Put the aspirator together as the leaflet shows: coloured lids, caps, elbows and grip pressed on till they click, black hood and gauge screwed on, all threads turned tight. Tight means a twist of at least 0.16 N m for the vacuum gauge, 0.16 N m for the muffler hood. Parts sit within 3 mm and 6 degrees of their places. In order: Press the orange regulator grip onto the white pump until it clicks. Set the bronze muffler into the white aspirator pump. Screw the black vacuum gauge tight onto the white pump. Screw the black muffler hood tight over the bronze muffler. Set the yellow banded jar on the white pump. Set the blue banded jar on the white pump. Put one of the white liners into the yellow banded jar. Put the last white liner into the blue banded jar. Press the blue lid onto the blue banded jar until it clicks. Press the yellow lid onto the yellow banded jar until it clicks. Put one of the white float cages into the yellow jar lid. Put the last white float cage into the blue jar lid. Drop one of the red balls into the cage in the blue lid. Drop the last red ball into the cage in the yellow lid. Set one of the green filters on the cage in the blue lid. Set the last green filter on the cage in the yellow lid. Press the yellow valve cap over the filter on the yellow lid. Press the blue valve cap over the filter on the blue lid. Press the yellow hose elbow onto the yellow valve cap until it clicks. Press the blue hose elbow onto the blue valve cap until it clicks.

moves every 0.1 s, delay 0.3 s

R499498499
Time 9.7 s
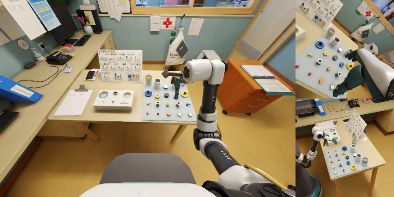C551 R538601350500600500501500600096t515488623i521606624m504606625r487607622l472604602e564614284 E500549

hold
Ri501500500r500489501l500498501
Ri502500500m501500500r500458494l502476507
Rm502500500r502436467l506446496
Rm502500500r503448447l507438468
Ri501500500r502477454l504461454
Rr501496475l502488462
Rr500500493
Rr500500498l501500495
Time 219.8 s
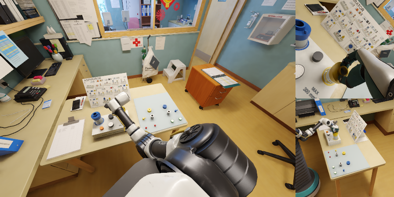C545 R444658380499600500450500586024t515525624i524564626m506565625r490543556l478542551e500626293 E457545

R501513499
hold
hold
R500510498t502521494i498490497m500491496
R501506498t502520495i498491497m500492497
R501501498t502518495
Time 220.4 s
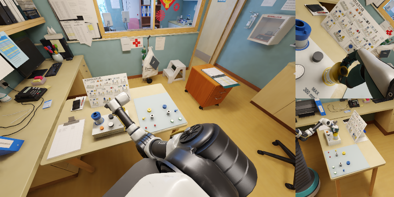C545 R444658381499600500450499586024t515525624i524563625m506565625r490543556l478542551e499625295 E457545

R501496499i499492497m500492497
R500492498t502517496
R499490498i499492498m500493497
R499491498t501516496
hold
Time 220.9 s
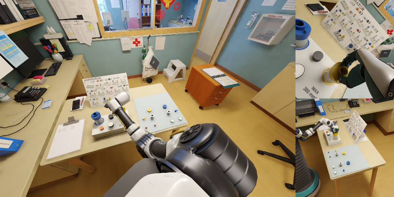C545 R445658379500600499450500586025t515525624i524564625m506565625r490543556l478542551e500626293 E457545

hold
hold
R500501499
R500504499
R500505499
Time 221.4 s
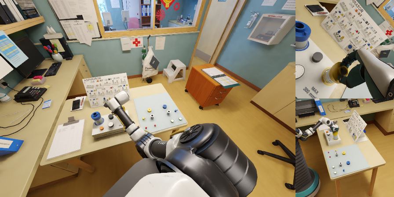C545 R444656379500600500450500586025t515525624i524564626m506566625r490543556l478542551e499625293 E457545

R500503499
R500501498
hold
hold
hold
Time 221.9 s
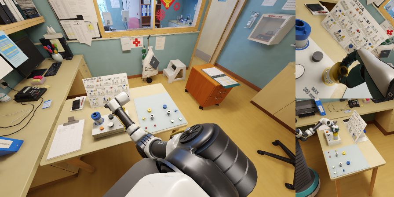C545 R444658380500600500450500586025t515525624i524564626m506566625r490543556l478542551e500625293 E457545

Rt501508499i499496499m500496499
R500499499t501500500i500499500m500499500
Rt500498500i500502500m500502500
R500498499t500496500i500505500m500504500
R500492498t500491500i500514500m500511500r500499502l500499501
R501484498t500489499i500515499m500512499r500497503l501497503
R509474499t500495500i499509500m500507500r500499505l500499504
R521470500i499501500r500499503l500499503
R538483501t500502500r500500502l500501504
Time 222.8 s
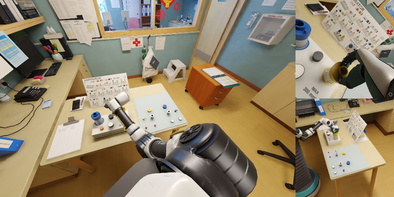C545 R445657379500600500450500586035t515520625i524570626m506571625r490543556l478542551e499625293 E457545

R550500501r500501504l501499504
R556515501t500501500r500500504l501499504
R555519502
R553521502r500500502
R553521501r500499501
